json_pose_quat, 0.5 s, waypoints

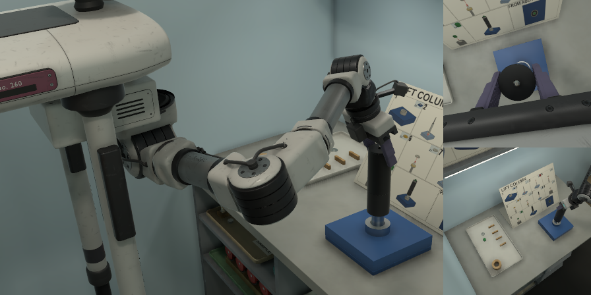R 695 -192 232, 39 -2 -92, -5 -100 0, 49. Base. Camera -106 -1036 819, 40 81 -43, 87 -48 -8
{"arm": {"position": [0.695, -0.192, 0.232], "rotation": [0.007, 0.980, -0.025, 0.198], "gripper": 0.049}, "base": [0.000, 0.000, 0.000]}

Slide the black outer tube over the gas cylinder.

{"arm": {"position": [0.695, -0.192, 0.231], "rotation": [0.001, 0.981, -0.026, 0.194], "gripper": 0.039}, "base": [0.000, 0.000, -0.001]}
